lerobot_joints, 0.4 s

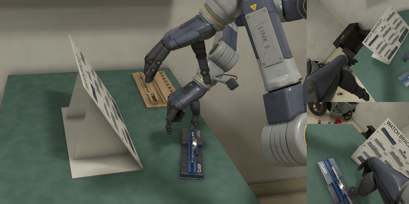R joints 13 70 -100 98 32 -64 66, 443 86 83, 5 2 -100, 84 54 6, 37, tips 15 10 125, 15 81 126, 7 44 75, -10 40 66, -21 39 59. L joints 60 71 -35 111 62 -115 23, 437 322 341, 0 0 -100, -100 0 0, 96, tips 15 12 123, 21 -106 124, 4 -106 125, -13 -107 122, -28 -104 102. Torso joints 589. Base. Camera 370 1132 676, 13 -89 -44, -99 -16 3
{"right_j1.pos": 13.0, "right_j2.pos": 70.2, "right_j3.pos": -100.0, "right_j4.pos": 98.4, "right_j5.pos": 31.9, "right_j6.pos": -63.8, "right_j7.pos": 66.2, "right_grip.pos": 39, "right_thumb_x.pos": 14.9, "right_thumb_y.pos": 10.4, "right_thumb_z.pos": 124.6, "right_index_x.pos": 14.8, "right_index_y.pos": 81.4, "right_index_z.pos": 125.5, "right_middle_x.pos": 6.6, "right_middle_y.pos": 43.9, "right_middle_z.pos": 74.5, "right_ring_x.pos": -10.2, "right_ring_y.pos": 40.0, "right_ring_z.pos": 66.0, "right_little_x.pos": -21.4, "right_little_y.pos": 39.3, "right_little_z.pos": 59.3, "left_j1.pos": 59.8, "left_j2.pos": 71.1, "left_j3.pos": -35.0, "left_j4.pos": 111.5, "left_j5.pos": 62.5, "left_j6.pos": -114.8, "left_j7.pos": 23.0, "left_grip.pos": 100, "left_thumb_x.pos": 15.0, "left_thumb_y.pos": 12.0, "left_thumb_z.pos": 123.1, "left_index_x.pos": 21.1, "left_index_y.pos": -105.7, "left_index_z.pos": 124.2, "left_middle_x.pos": 4.0, "left_middle_y.pos": -106.2, "left_middle_z.pos": 125.3, "left_ring_x.pos": -12.5, "left_ring_y.pos": -106.9, "left_ring_z.pos": 121.5, "left_little_x.pos": -28.1, "left_little_y.pos": -104.4, "left_little_z.pos": 102.2, "t1.pos": 589.1, "forward.pos": 0.0, "left.pos": 0.0, "turn_left.pos": 0.0}

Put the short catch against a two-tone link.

{"right_j1.pos": 29.5, "right_j2.pos": 73.7, "right_j3.pos": -103.8, "right_j4.pos": 101.8, "right_j5.pos": 36.2, "right_j6.pos": -56.7, "right_j7.pos": 57.6, "right_grip.pos": 14, "right_thumb_x.pos": 14.9, "right_thumb_y.pos": 27.3, "right_thumb_z.pos": 124.7, "right_index_x.pos": 14.8, "right_index_y.pos": 65.5, "right_index_z.pos": 125.5, "right_middle_x.pos": 6.6, "right_middle_y.pos": 43.9, "right_middle_z.pos": 74.6, "right_ring_x.pos": -10.2, "right_ring_y.pos": 39.9, "right_ring_z.pos": 66.0, "right_little_x.pos": -21.1, "right_little_y.pos": 39.3, "right_little_z.pos": 59.2, "left_j1.pos": 59.9, "left_j2.pos": 71.2, "left_j3.pos": -34.9, "left_j4.pos": 111.4, "left_j5.pos": 62.5, "left_j6.pos": -114.8, "left_j7.pos": 23.0, "left_grip.pos": 100, "left_thumb_x.pos": 15.0, "left_thumb_y.pos": 12.0, "left_thumb_z.pos": 123.1, "left_index_x.pos": 21.1, "left_index_y.pos": -105.7, "left_index_z.pos": 124.2, "left_middle_x.pos": 4.0, "left_middle_y.pos": -106.2, "left_middle_z.pos": 125.3, "left_ring_x.pos": -12.6, "left_ring_y.pos": -106.9, "left_ring_z.pos": 121.5, "left_little_x.pos": -28.2, "left_little_y.pos": -104.4, "left_little_z.pos": 102.2, "t1.pos": 588.5, "forward.pos": 0.1, "left.pos": 0.0, "turn_left.pos": 0.0}
